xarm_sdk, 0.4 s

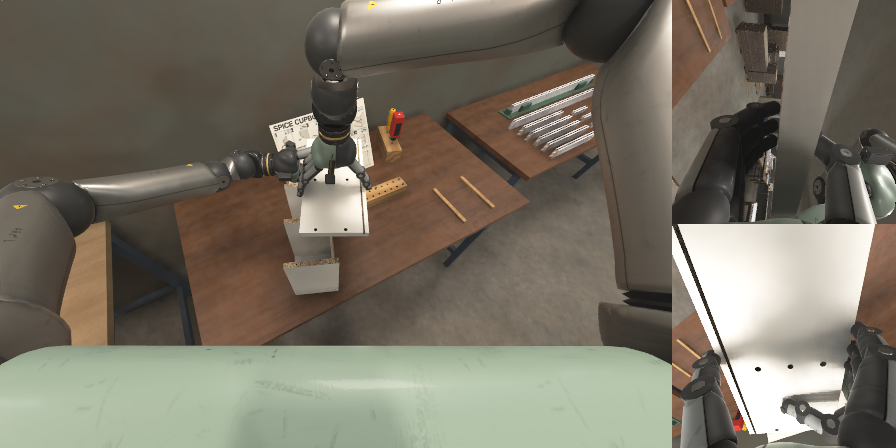R 522 7 409, 3 2 -100, 0 100 2, 126, tips 0 -83 141, 23 79 143, 0 79 144, -23 79 143. L 604 14 398, 1 -100 0, 0 0 100, 15, tips 0 19 145, 23 -13 147, 0 -14 147, -23 -13 147. Base. Head 0 57. Camera 127 2 857, 54 0 -84, 0 -100 0
right.set_servo_cartesian([522.2, 7.3, 408.8, 179.1, 1.4, 179.8])
right.set_gripper_position(850)
right.move_thumb(0.0, -82.9, 140.9)
right.move_index(23.0, 78.7, 143.5)
right.move_middle(0.0, 78.9, 143.8)
right.move_ring(-23.0, 79.1, 143.3)
left.set_servo_cartesian([603.6, 13.9, 398.2, 90.1, 0.2, 0.3])
left.set_gripper_position(99)
left.move_thumb(0.0, 18.6, 145.2)
left.move_index(23.0, -13.1, 146.7)
left.move_middle(0.0, -13.8, 147.0)
left.move_ring(-23.0, -13.4, 147.0)
base.move(0.0, 0.0, 0.0)
head.move(0.0, 57.3)

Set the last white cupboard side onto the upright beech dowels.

right.set_servo_cartesian([522.1, 7.4, 409.9, 179.1, 1.5, 179.9])
right.set_gripper_position(848)
right.move_thumb(0.0, -32.9, 150.8)
right.move_index(23.0, 53.2, 150.6)
right.move_middle(0.0, 49.2, 152.2)
right.move_ring(-23.0, 55.5, 150.3)
left.set_servo_cartesian([603.0, 14.6, 398.4, 90.1, 0.1, 0.3])
left.set_gripper_position(0)
left.move_thumb(0.0, -22.3, 118.2)
left.move_index(23.0, 12.4, 134.6)
left.move_middle(0.0, 10.8, 135.4)
left.move_ring(-23.0, 9.3, 135.5)
